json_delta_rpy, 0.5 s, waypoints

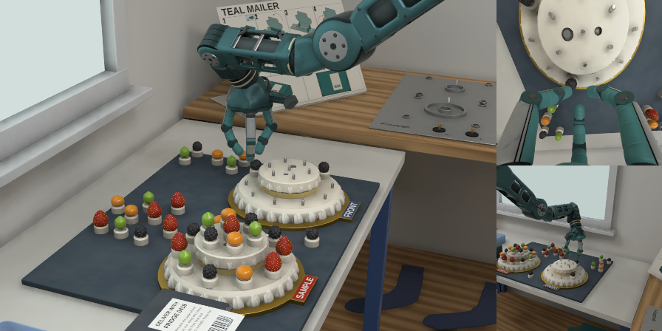R 568 -32 108, 0 -1 -100, 35 94 -1, 28, tips 0 -22 152, 19 11 152, -19 11 152. Base. Camera -253 1100 684, 54 -74 -40, -81 -59 1

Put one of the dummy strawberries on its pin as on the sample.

{"arm": {"position": {"x": 23.7, "y": 67.6, "z": 2.5}, "rotation": {"roll": -2.7, "pitch": 0.9, "yaw": 44.6}, "thumb": {"thumb_x": 0.0, "thumb_y": 0.7, "thumb_z": 0.0}, "index": {"index_x": -0.2, "index_y": -0.3, "index_z": 0.0}, "middle": {"middle_x": 0.1, "middle_y": 0.4, "middle_z": 0.0}}, "base": {"forward": -0.2, "left": 0.0, "turn_left": 0.0}}
